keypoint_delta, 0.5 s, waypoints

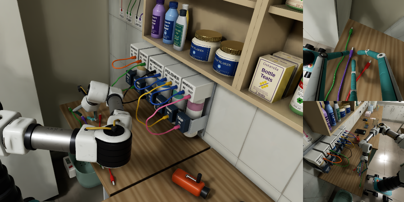R -280 733 977, -34 79 52, 90 10 43, 30, tips 0 -22 199, 19 11 200, -18 11 200. Base. Camera 780, 4 54 84, 100 -8 0

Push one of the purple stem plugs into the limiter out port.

R493500496502500503494499500t500500500i500500500m500500500 B500500500
